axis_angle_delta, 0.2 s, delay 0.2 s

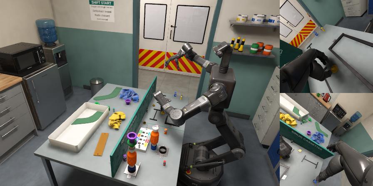R 418 -132 391, 0 0 -100, 100 0 0, 96, tips 15 -12 123, 21 106 124, 4 106 125, -13 107 122, -28 104 102. L 426 68 51, 0 0 -100, 20 98 0, 26, tips 15 -27 125, 24 -67 126, 6 -68 125, -10 -41 66, -22 -39 59. Base. Camera 171 1434 1009, 29 -81 -50, -94 -35 3

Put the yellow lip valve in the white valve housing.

right position: 0.0 0.1 0.0
left position: -0.6 0.3 -3.2; rotation: 0.49 0.65 -0.59 0.1; gripper: 2.6; thumb: 0.0 0.0 0.0; index: 0.0 0.1 -0.1; middle: 0.0 0.1 0.0; ring: 0.0 0.0 0.0; little: 0.0 0.0 0.0
base: 0.0 0.0 0.0
